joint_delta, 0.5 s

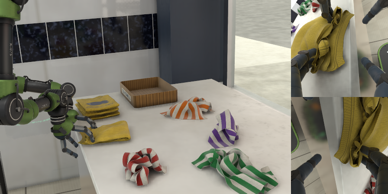R joints -59 -23 107 -1 -88 62, 279 -55 -9, 62 -10 -78, 78 0 62, 80, tips 0 -48 145, 12 50 146, -12 48 147. L joints 0 -27 100 33 -86 -36, 302 61 -10, 43 -71 -55, -79 0 -62, 95, tips 0 56 146, 12 -54 147, -12 -58 146. Torso joints 722. Base. Camera 135 -1486 644, 27 91 -30, 95 -30 -5

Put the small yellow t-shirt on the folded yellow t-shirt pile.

R502500506502492497495t500504500i500492500m500496500 L498498508499492508495t500497500i500503500m500509501
